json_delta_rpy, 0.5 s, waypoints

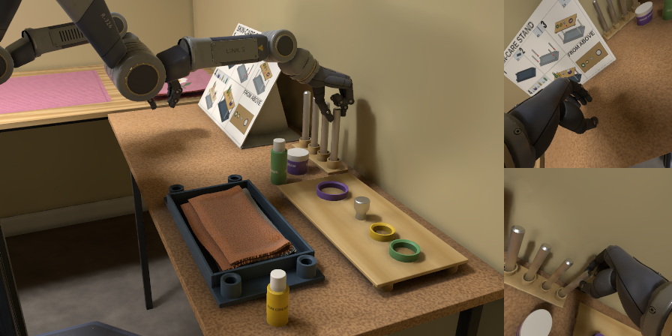R 698 -82 145, 26 0 -97, 97 0 26, 7, tips 15 31 125, 16 63 126, 6 43 74, -10 40 66, -21 39 60. L 362 261 111, 0 0 -100, -100 1 0, 34, tips 15 -22 125, 21 -71 125, 4 -72 125, -13 -72 122, -28 -74 109. Base. Camera 101 -1065 521, 33 85 -41, 93 -37 -1

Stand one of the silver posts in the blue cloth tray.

{"right": {"position": {"x": 0.1, "y": -0.1, "z": 0.7}, "grip": 0.00, "thumb": {"thumb_x": 1.5, "thumb_y": 15.0, "thumb_z": -4.7}, "index": {"index_x": 2.8, "index_y": -15.3, "index_z": -5.5}, "middle": {"middle_x": 0.0, "middle_y": 0.0, "middle_z": -2.5}, "ring": {"ring_x": 0.0, "ring_y": 0.5, "ring_z": -2.5}, "little": {"little_x": 0.5, "little_y": 0.0, "little_z": -2.5}}, "left": {"position": {"x": 0.1, "y": 0.0, "z": 0.0}, "thumb": {"thumb_x": 0.0, "thumb_y": -0.1, "thumb_z": 0.0}, "index": {"index_x": 0.0, "index_y": -0.1, "index_z": 0.6}, "middle": {"middle_x": 0.0, "middle_y": -0.6, "middle_z": 0.8}, "ring": {"ring_x": 0.0, "ring_y": -0.1, "ring_z": 0.0}, "little": {"little_x": 0.1, "little_y": -0.1, "little_z": 0.0}}, "base": {"forward": -0.1, "left": -0.1, "turn_left": 0.0}}
